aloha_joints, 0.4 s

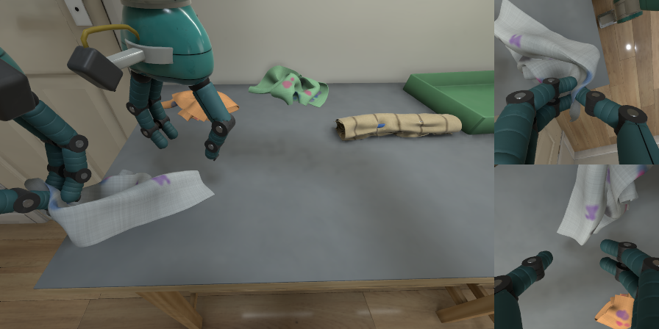R joints 80 17 -68 87 72 -90 16, 403 79 96, 2 4 -100, 39 92 5, 54, tips 0 -36 146, 12 35 147, -12 35 147. L joints 97 68 -105 134 -99 62 -114, 311 192 104, 1 0 -100, -94 34 -1, 0, tips 0 6 142, 12 -8 145, -12 -7 144. Torso joints 487. Base. Head 0 45. Camera 190 0 266, 71 0 -71, 0 -100 0
[1.702, 1.184, -1.840, 2.331, -1.726, 1.078, -1.991, 0.00, 0.000, 0.006, 0.142, 0.012, -0.008, 0.145, -0.012, -0.007, 0.144, 1.395, 0.295, -1.194, 1.516, 1.261, -1.573, 0.285, 0.43, 0.000, -0.036, 0.146, 0.012, 0.035, 0.147, -0.012, 0.035, 0.147, 0.487, 0.000, 0.000, 0.000, -0.002, 0.785]

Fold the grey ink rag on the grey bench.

[1.701, 1.183, -1.840, 2.331, -1.726, 1.079, -1.989, 0.00, 0.000, -0.007, 0.135, 0.012, 0.003, 0.140, -0.012, 0.003, 0.140, 1.381, 0.284, -1.210, 1.505, 1.248, -1.549, 0.244, 0.38, 0.000, -0.032, 0.146, 0.012, 0.031, 0.147, -0.012, 0.031, 0.147, 0.487, 0.000, 0.000, 0.000, -0.005, 0.784]
